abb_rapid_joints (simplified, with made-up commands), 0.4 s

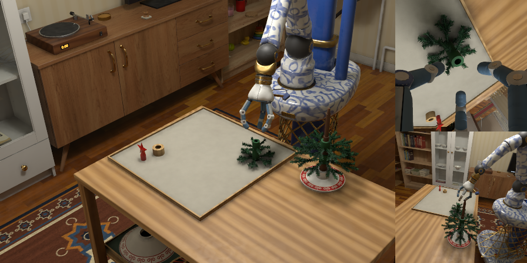R joints 1 14 4 125 6 17 -10, 513 49 141, 42 6 -91, 90 12 42, 56, tips 0 -36 146, 31 18 146, -31 17 147. Torso joints 462. Base. Camera 1951 726 1123, -71 -46 -53, -51 86 -5
MoveAbsJ [1.0,13.7,4.4,124.6,5.7,17.2,-9.6], v10, fine, tool0;
g_MoveTo 55.5;
Set_thumb [0.0,-36.0,146.5];
Set_index [30.9,18.0,146.5];
Set_middle [-31.1,17.3,146.9];
Set_torso [462.2];
Set_base [0.0,0.0,0.0];

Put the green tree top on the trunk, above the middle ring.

MoveAbsJ [-0.3,18.8,3.8,125.2,3.5,11.8,-5.0], v100, fine, tool0;
g_MoveTo 40.8;
Set_thumb [0.0,-29.3,145.4];
Set_index [23.2,14.0,145.5];
Set_middle [-21.8,13.0,145.0];
Set_base [-0.1,-0.1,0.0];
